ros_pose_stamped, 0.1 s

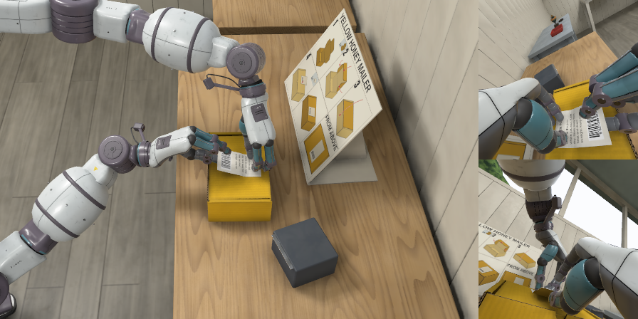R 798 -226 118, 84 -28 -47, 37 -34 86, 12, tips 22 35 153, 23 80 155, 9 54 93. L 883 -257 100, 0 0 -100, -6 100 0, 20, tips 22 -37 153, 30 -78 155, 6 -78 154. Base. Camera 476 -1179 1197, 25 63 -74, 94 -35 2
right_pose: {position: {x: 0.7978, y: -0.2264, z: 0.1175}, orientation: {x: 0.743, y: 0.429, z: 0.342, w: 0.384}}
right_gripper: {position: 0.0116}
right_thumb: {thumb_x: 0.0216, thumb_y: 0.0348, thumb_z: 0.1533}
right_index: {index_x: 0.0234, index_y: 0.0797, index_z: 0.1551}
right_middle: {middle_x: 0.0087, middle_y: 0.0540, middle_z: 0.0926}
left_pose: {position: {x: 0.8827, y: -0.2568, z: 0.1005}, orientation: {x: -0.028, y: 1.000, z: -0.002, w: 0.002}}
left_gripper: {position: 0.0203}
left_thumb: {thumb_x: 0.0220, thumb_y: -0.0373, thumb_z: 0.1533}
left_index: {index_x: 0.0298, index_y: -0.0778, index_z: 0.1546}
left_middle: {middle_x: 0.0059, middle_y: -0.0783, middle_z: 0.1542}
base: {forward: 0.0000, left: 0.0000, turn_left: 0.000}

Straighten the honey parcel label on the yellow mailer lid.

right_pose: {position: {x: 0.7960, y: -0.2250, z: 0.1175}, orientation: {x: 0.743, y: 0.430, z: 0.342, w: 0.382}}
right_gripper: {position: 0.0101}
right_thumb: {thumb_x: 0.0218, thumb_y: 0.0362, thumb_z: 0.1527}
right_middle: {middle_x: 0.0087, middle_y: 0.0539, middle_z: 0.0932}
left_pose: {position: {x: 0.8838, y: -0.2567, z: 0.0894}, orientation: {x: -0.030, y: 1.000, z: -0.003, w: 0.003}}
left_gripper: {position: 0.0196}
left_thumb: {thumb_x: 0.0231, thumb_y: -0.0384, thumb_z: 0.1531}
left_index: {index_x: 0.0292, index_y: -0.0794, index_z: 0.1548}
left_middle: {middle_x: 0.0062, middle_y: -0.0784, middle_z: 0.1543}
base: {forward: 0.0001, left: 0.0000, turn_left: 0.000}
